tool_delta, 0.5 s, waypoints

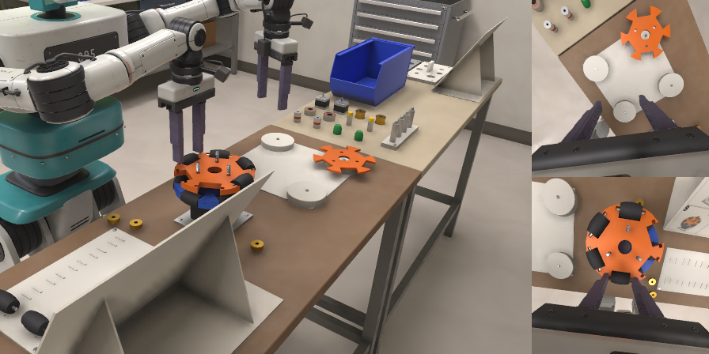R -143 508 1025, 0 100 0, -55 0 -83, 55. L 43 468 1284, 0 100 0, 55 0 -84, 87. Base. Camera 1520, 3 48 88, 100 -6 0

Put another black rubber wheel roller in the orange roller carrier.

R509571461500500529500 L500500500 B500500500
